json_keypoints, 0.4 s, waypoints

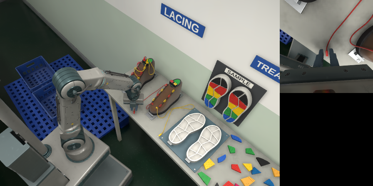R 409 -125 28, 0 0 -100, 55 -84 0, 16. Camera -97 -545 1034, 49 36 -79, 59 -80 0
{"arm": {"points": [409.1, -124.0, 148.2, 398.8, -109.5, 28.1, 418.7, -139.6, 28.2]}}

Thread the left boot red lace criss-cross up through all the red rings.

{"arm": {"points": [415.0, -121.5, 127.3, 404.9, -107.1, 7.2, 425.0, -137.0, 7.3]}}
